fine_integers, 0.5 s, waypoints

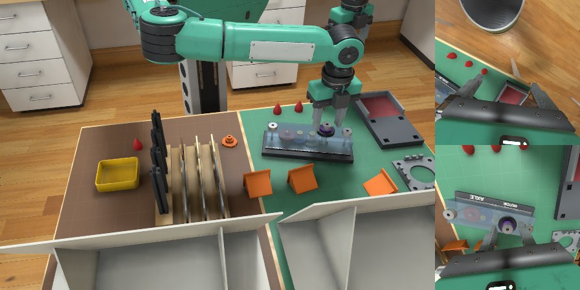R 642 23 92, 0 0 -100, 23 97 0, 48. L 451 218 153, 0 0 -100, 0 100 0, 110. Camera 1158 -494 673, -67 29 -68, 43 90 -5
64238,2251,9158,3576,31186,16,4767,45118,21817,15349,16,-31384,17,11000

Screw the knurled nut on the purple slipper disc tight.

64221,2219,9122,8890,30134,-3,0,45100,21823,15294,15,-31395,1,11000
